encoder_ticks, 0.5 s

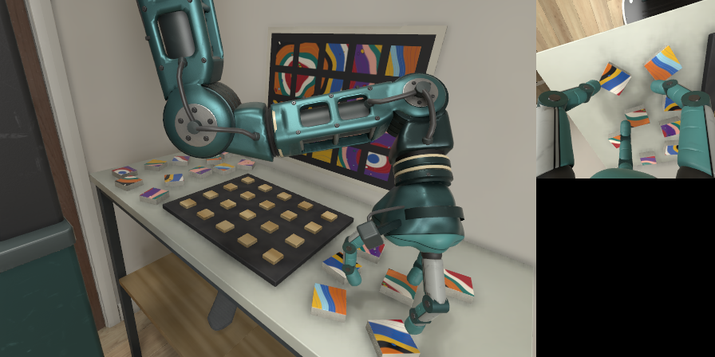R joints 53 4 101 -40 -96 -106, 229 -307 910, -1 0 -100, 70 71 -1, 83, tips 0 -50 153, 43 25 152, -43 25 152. Torso joints 812. Base. Camera -111 -359 1194, 70 59 -41, 66 -75 6
2649,2097,3193,1594,953,843,83,0,-50,153,43,25,152,-43,25,152,812,0,0,2048

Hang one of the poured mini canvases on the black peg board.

2652,2095,3196,1596,955,841,84,0,-49,152,44,25,153,-44,25,153,812,-2,0,2048
